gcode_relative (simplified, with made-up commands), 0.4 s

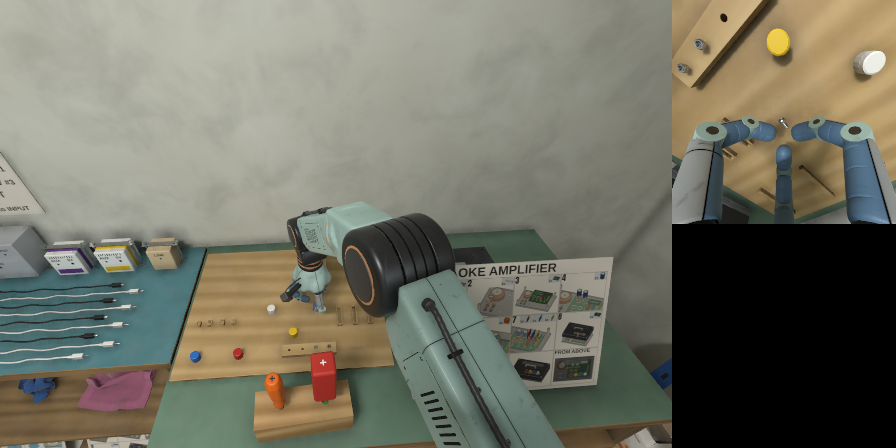R 572 258 41, -1 -1 -100, 92 39 -1, 20, tips 0 -18 132, 15 9 133, -16 9 133. Base. Camera 55 209 762, 75 -1 -66, -2 -100 0

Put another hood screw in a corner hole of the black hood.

G91 G1 X-3.6 Y0.4 Z-11.7 A0.0 B-0.3 C-23.4 S19.7
